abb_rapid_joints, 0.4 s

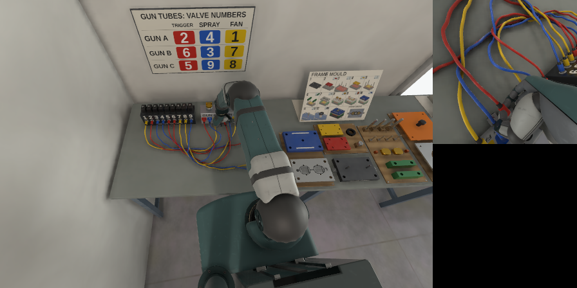R joints -2 76 68 23 -94, 676 -14 41, 23 -59 -77, 6 80 -60, 2, tips 17 34 106, 18 57 109, 6 45 62. Torso joints 832. Base. Head -10 59. Camera 7 161 948, 51 -9 -86, -17 -98 0
MoveAbsJ [-1.9,76.5,67.7,23.1,-93.6], vmax, fine, tool0;
g_MoveTo 2.0;
Set_thumb [17.3,34.2,106.1];
Set_index [18.3,57.2,108.9];
Set_middle [6.5,45.2,62.4];
Set_torso [832.2];
Set_base [0.0,0.0,0.0];
Set_head [-10.0,59.0];

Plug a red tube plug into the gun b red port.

MoveAbsJ [-2.0,76.8,66.8,23.4,-91.1], vmax, fine, tool0;
g_MoveTo 0.0;
Set_thumb [19.1,48.7,98.6];
Set_index [21.2,42.4,99.4];
Set_middle [6.5,45.2,62.3];
